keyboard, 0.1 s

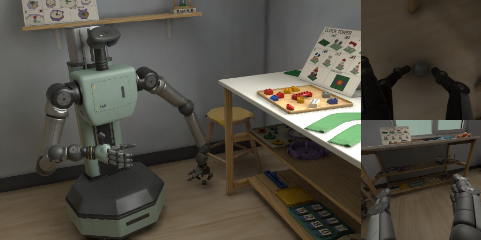R -255 632 1401, 100 7 2, 2 2 -100, 126, tips 0 -75 145, 23 74 147, 0 74 147, -23 74 147. L 82 1204 2174, 5 87 50, 99 2 -14, 44, tips 0 32 145, 23 -102 130, 0 -30 147, -23 -102 130. Base. Camera 1253, -2 34 94, 100 7 0

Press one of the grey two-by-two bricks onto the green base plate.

L> d1 f7 w1 x10
